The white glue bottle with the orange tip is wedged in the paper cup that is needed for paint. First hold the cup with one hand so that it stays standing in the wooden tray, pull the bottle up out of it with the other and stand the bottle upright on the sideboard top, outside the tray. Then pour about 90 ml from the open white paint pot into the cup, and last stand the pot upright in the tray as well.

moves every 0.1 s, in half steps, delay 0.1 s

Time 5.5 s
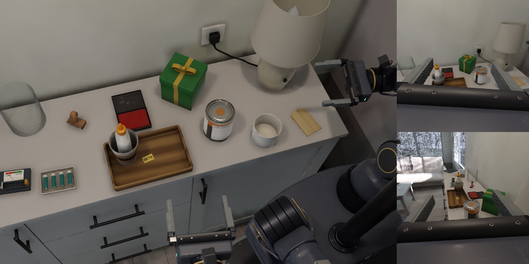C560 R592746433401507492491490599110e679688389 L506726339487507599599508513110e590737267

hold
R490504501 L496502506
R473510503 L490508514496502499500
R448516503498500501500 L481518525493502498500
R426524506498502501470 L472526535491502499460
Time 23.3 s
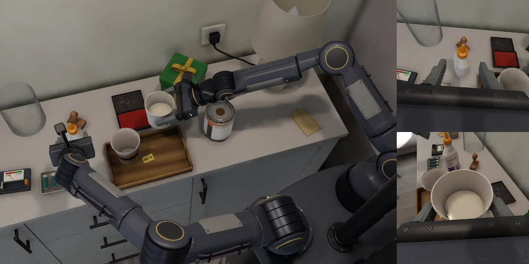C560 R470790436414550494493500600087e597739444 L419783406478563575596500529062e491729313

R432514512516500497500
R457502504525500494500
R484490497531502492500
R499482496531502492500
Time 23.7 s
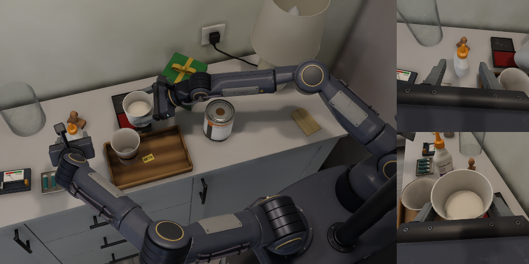C560 R460792437416554501492487599087e586744435 L419783406478563575596500529062e491729312

R503482497527500491500
R503486497521500493500
R503492497513500496500
hold
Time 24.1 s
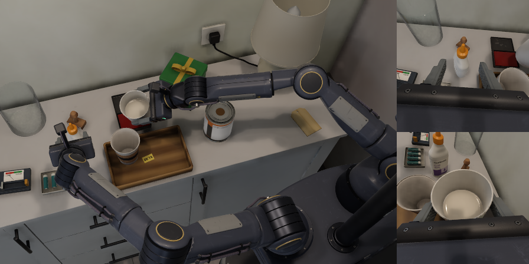C560 R459790436419558511491470595087e584739429 L419783406478563575596500529062e491729313

hold
hold
hold
hold
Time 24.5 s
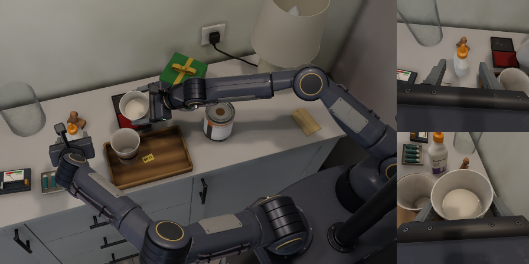C560 R459790437420558512491468594087e584739429 L419783406478563575596500529062e491729313

hold
hold
hold
R501492497510500499500
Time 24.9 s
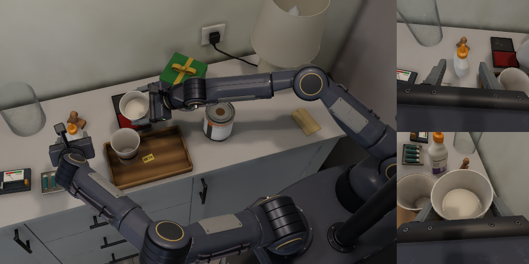C560 R459790436420558512491469595087e584739429 L419783406478563575596500529062e491729313

R498488494520500496500
R496484489527500491500
R498486488530500490500
R500486487534500489500
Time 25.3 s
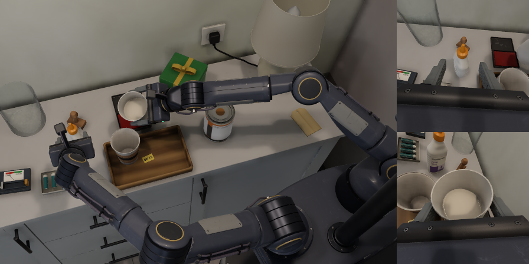C560 R458788435423560521489455588087e581737422 L419783406478563575596500529062e491729313

R500484487535500490500
R500486487535500490500
R501488489534500489500
R501490491532500489500
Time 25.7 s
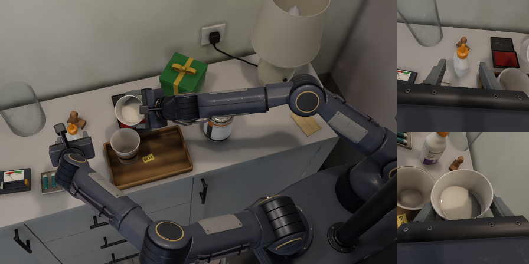C560 R457785433427558537484434574087e577735412 L419783406478563575596500529062e491729313

R502492493527500491500
R503494495523500494500
R503494497521500495500
R503494497519500494500
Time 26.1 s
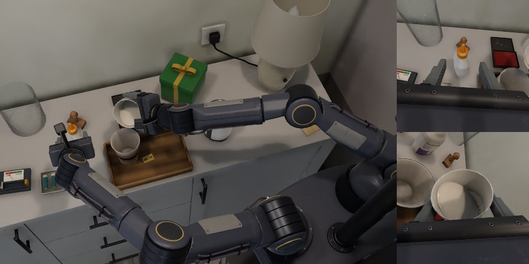C560 R457784432431554548480422559087e575736406 L419783406478563575596500529062e491729313

R503494495519500494500
R504494494519500494500
R503494495520500496500
R503494495520502496500
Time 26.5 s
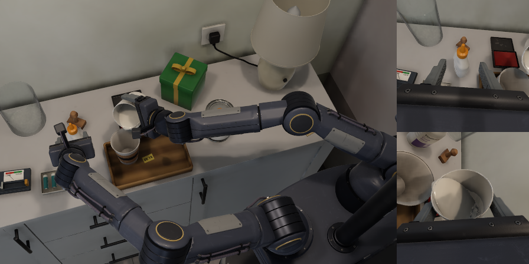C560 R457783431434550556475415547087e573738401 L419783406478563575596500529062e491729313

R502494493519502494500
R502492493519500494500
R502494493519500494500
R503494495516500497500
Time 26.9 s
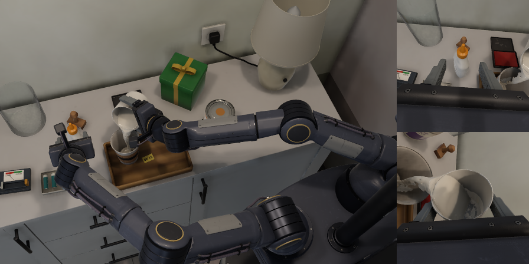C560 R456783430436544563471410534087e571741396 L419783406478563575596500529062e491729313

R503494495510500499500
R505496496508500497500
R505498496506500498500
hold
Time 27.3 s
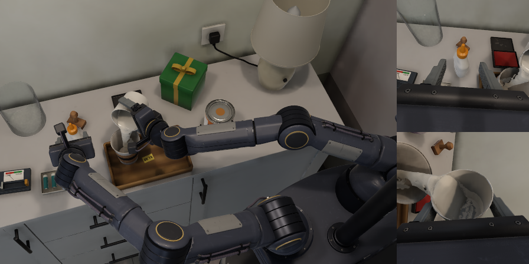C560 R456782429437540566469409527087e570742394 L419783406478563575596500529062e491729313

hold
hold
hold
hold
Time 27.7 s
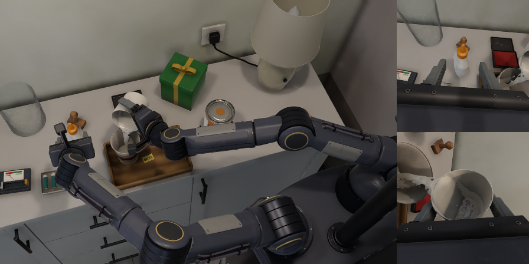C560 R456782429437540567469409527087e570743394 L419783406478563575596500529062e491729313

hold
hold
hold
hold
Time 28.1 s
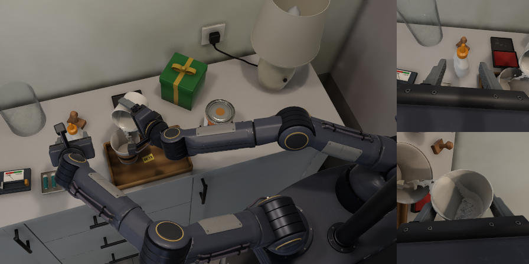C560 R456782429437540567469409527087e570743394 L419783406478563575596500529062e491729313

hold
hold
hold
R505498503492500503500
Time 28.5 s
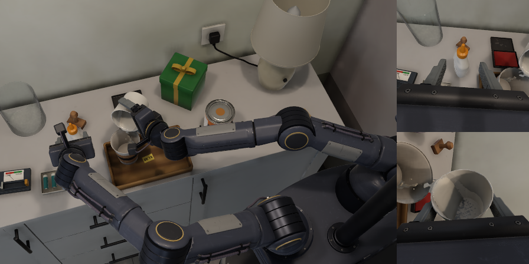C560 R456782429437540566469409527087e570743394 L419783406478563575596500529062e491729313

R506500506481500506500
R507504508473500509500
R507506508470500510500
R507504508468498511500
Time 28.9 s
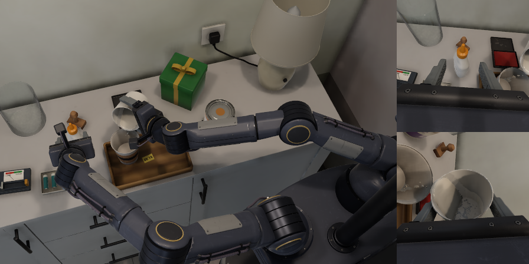C560 R457784430435548558475413543087e572739400 L419783406478563575596500529062e491729313

R506502506466498511500
R506502504466500511500
R505502503466500511500
R506504504466500511500e511494532
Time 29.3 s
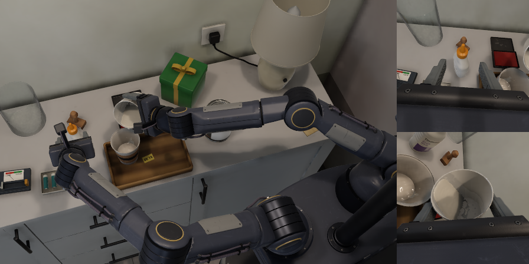C560 R457784432431555546481424562087e576736409 L419783406478563575596500529062e491729313

R506504506468500511500
R507504508468500511500
R508508510466500511500
R506508513468500511500
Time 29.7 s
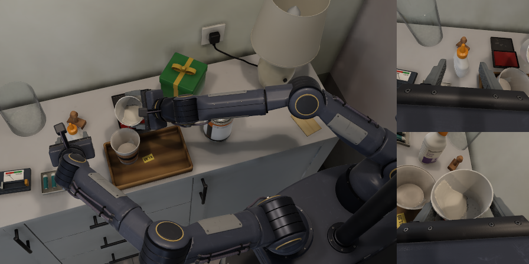C560 R458786433426559531486441580087e579735417 L419783406478563575596500529062e491729313

R508508512468500511500
R508510510466500511500
R507510508466500511500
R507514508468498511500
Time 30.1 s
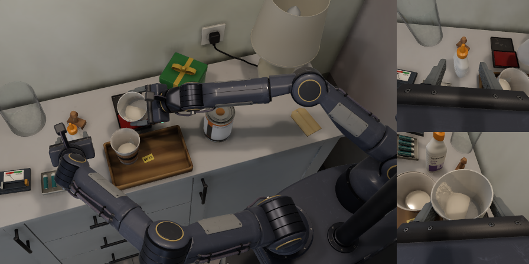C560 R459789436421559516491463592087e583739428 L419783406478563575596500529062e491729313

R506514506468498511500
R506514506466500511500
R506512504468500513500
R503510503474500511500
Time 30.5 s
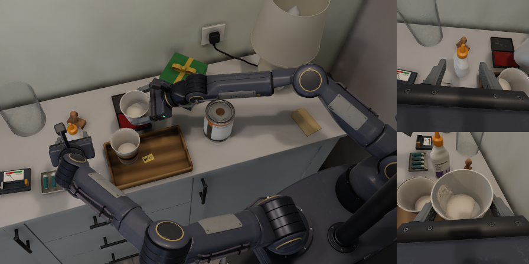C560 R459792438416555501493487599087e587747437 L419783406478563575596500529062e491729313

R503506503481500506500
R504502501489500504500
R504500501494500502500
R504500499496500501500
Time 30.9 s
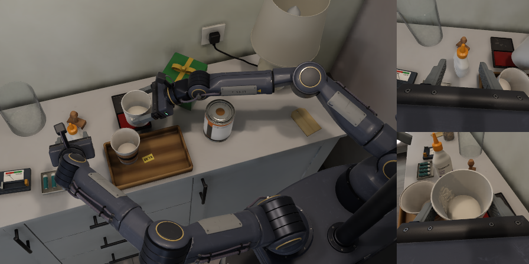C560 R459794438414550494493499600087e588752440 L419783406478563575596500529062e491729312

hold
hold
hold
hold
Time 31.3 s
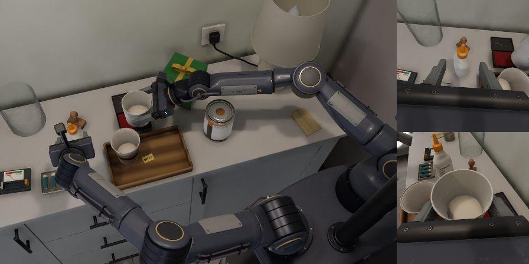C560 R459794439414550494493500600087e588753441 L419783406478563575596500529062e491729313

hold
hold
hold
hold
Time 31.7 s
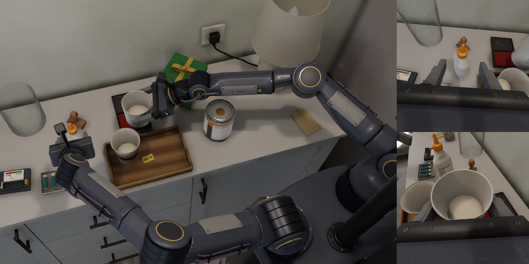C560 R459794439414550494493500600087e588753441 L419783406478563575596500529062e491729313

hold
hold
hold
hold
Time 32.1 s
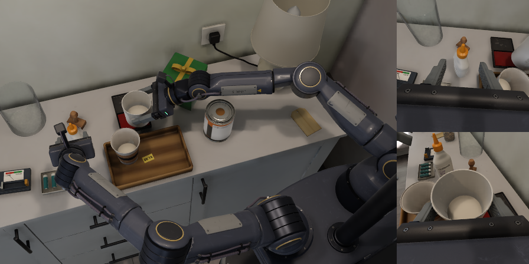C560 R459794439414550494493500600087e588753441 L419783406478563575596500529062e491729313

hold
R515496493500502500500
R528496484
R544496473501504502500
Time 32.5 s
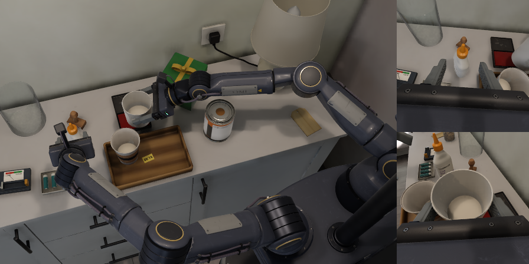C560 R461794438414550495494500600087e590749441 L419783406478563575596500529062e491729313

R553498463500506500500
R556504454501506497500
R555514450499506498500
R548522448500508500500e473412374
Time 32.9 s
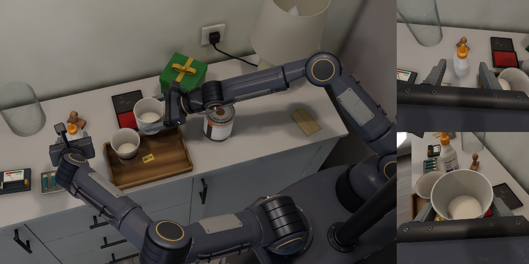C560 R472795429413550498497500600087e592725429 L419783406478563575596500529062e491729312

R541528446500510500500e466440366
R535532448502510499500e467468376
R529534448502508499500e470490392
R521540461e471510419
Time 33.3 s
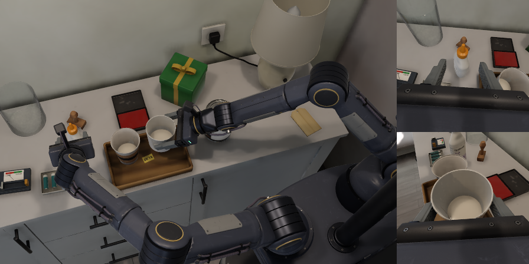C560 R481802416414550504504500600087e585716402 L419783406478563575596500529062e491729313

R512544479500502500500
R506540492
R503528497
R503520497
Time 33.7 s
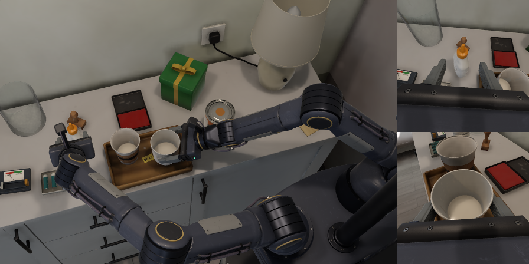C560 R482810413414550505505500600087e581721396 L419783406478563575596500529062e491729313

R503516497
R502514499
R503514501
R504508501
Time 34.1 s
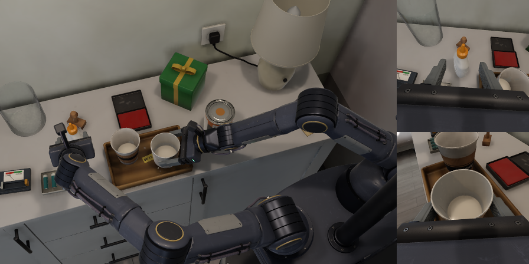C560 R482814413414550504505500600087e579723395 L419783406478563575596500529062e491729313

R504500499
hold
hold
hold
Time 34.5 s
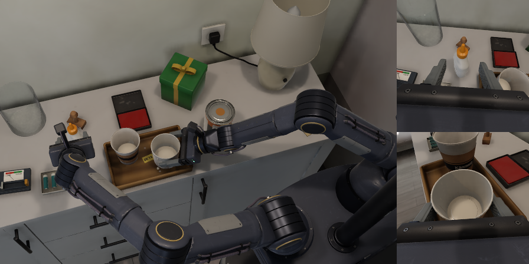C560 R482815413414550505505500600087e579723395 L419783406478563575596500529062e491729313

hold
R502500499
hold
hold
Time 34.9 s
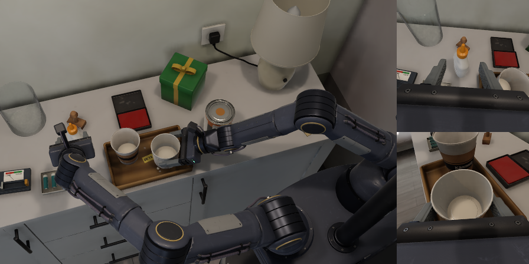C560 R482815413414550505505500600087e579723395 L419783406478563575596500529062e491729313

R502500499500500500523
hold
hold
hold
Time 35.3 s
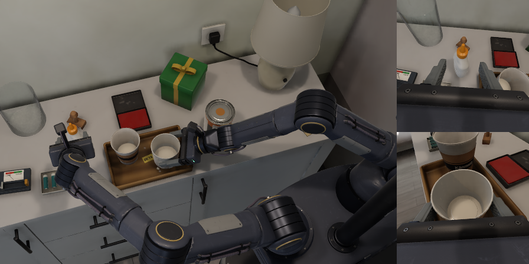C560 R482815413414550505505500600092e579724395 L419783406478563575596500529062e491729313

hold
hold
R504494499
R508482499
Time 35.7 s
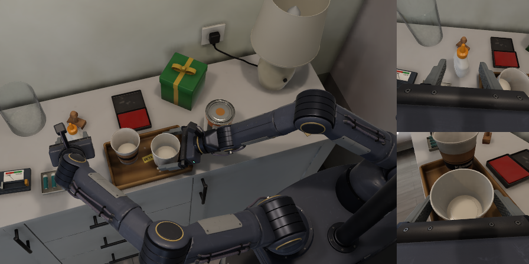C560 R482815413414550505505500600110e579723395 L419783406478563575596500529062e491729313

R514468497
R520456497e521468489
R527450497e526462483
R533442497
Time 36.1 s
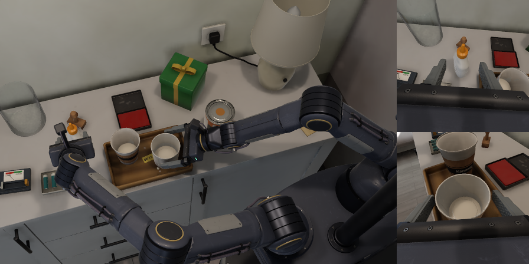C560 R485808413414550505505500600110e584716393 L419783406478563575596500529062e491729313

R541434497
R547430497
R547432495
R537448496
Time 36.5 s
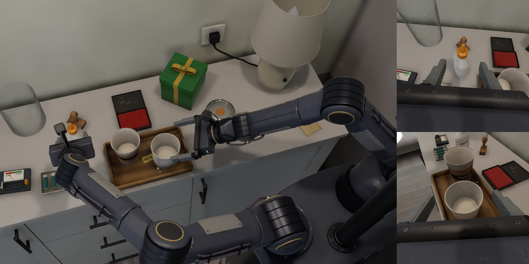C560 R495792412414550505505500600110e596703393 L419783406478563575596500529062e491729313

R525464498
R513480500
hold
hold
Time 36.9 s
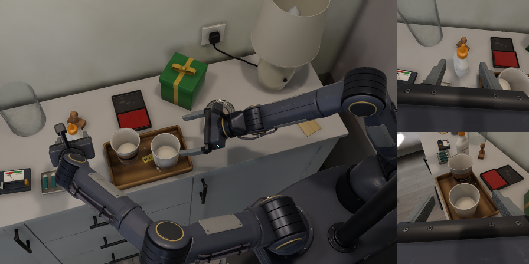C560 R498787412414550505505500600110e600700394 L419783406478563575596500529062e491729313

hold
hold
R504498499
hold
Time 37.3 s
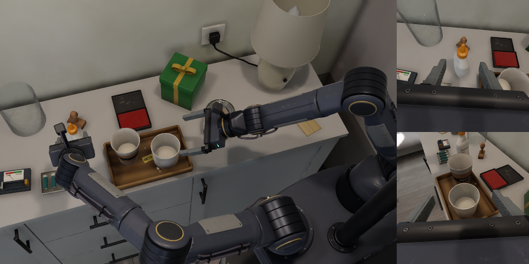C560 R498787412414550505505500600110e600700394 L419783406478563575596500529062e491729313

hold
hold
hold
hold
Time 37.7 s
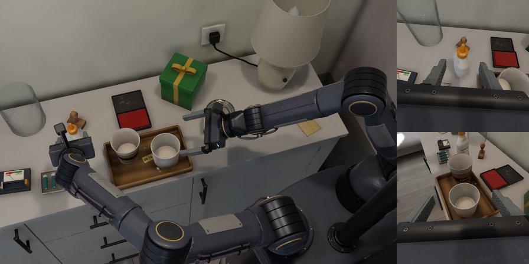C560 R498787412414550505505500600110e600700394 L419783406478563575596500529062e491729313

hold
hold
hold
hold
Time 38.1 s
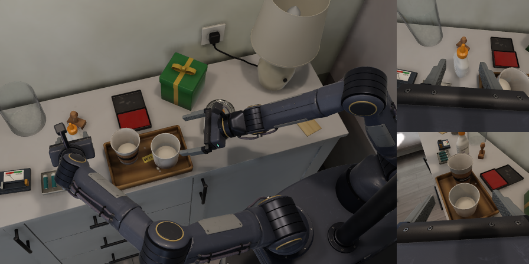C560 R498787412414550505505500600110e600700394 L419783406478563575596500529062e491729313

hold
hold
hold
hold
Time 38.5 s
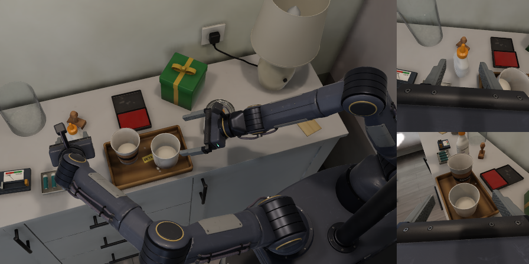C560 R498787412414550505505500600110e600700394 L419783406478563575596500529062e491729313

done
